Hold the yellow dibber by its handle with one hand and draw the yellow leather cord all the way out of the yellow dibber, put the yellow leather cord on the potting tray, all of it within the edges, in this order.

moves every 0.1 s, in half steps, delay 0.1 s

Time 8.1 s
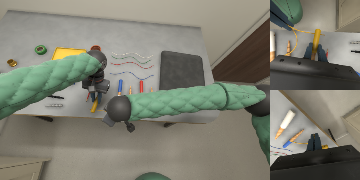C565 R485653287476596515448500415001e624597287 L463654303490588454402500522019e418543229

R570460499e560486498
R556464500e551484497
R540474500 L500496498
R522488500
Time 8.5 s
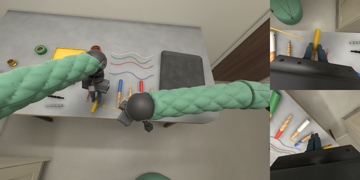C565 R500645287476596515448500415001e638592286 L463654303490588454402500522019e418542229

R508492501
hold
hold
hold
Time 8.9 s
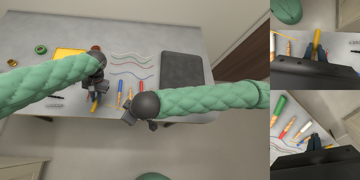C565 R502644287476596515448500415001e641592286 L463654303490588454403500522019e418543229

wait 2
L502496496
hold
R502496496
hold
